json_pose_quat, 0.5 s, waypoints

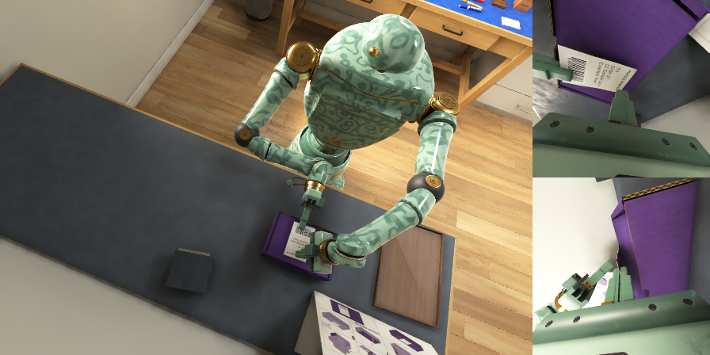R 585 -32 897, 98 4 -17, -17 3 -98, 0. L 681 -14 921, 10 -41 -91, 97 25 0, 0. Base. Camera 848 -161 1780, -39 -5 -92, -36 93 10
{"right": {"position": [0.585, -0.032, 0.897], "rotation": [0.473, -0.541, 0.541, -0.437], "gripper": 0.000}, "left": {"position": [0.681, -0.014, 0.921], "rotation": [0.171, 0.596, 0.773, -0.135], "gripper": 0.000}, "base": [0.000, 0.000, 0.000]}

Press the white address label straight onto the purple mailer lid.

{"right": {"position": [0.584, -0.031, 0.893]}, "left": {"position": [0.681, -0.028, 0.879], "rotation": [0.177, 0.584, 0.781, -0.130]}}
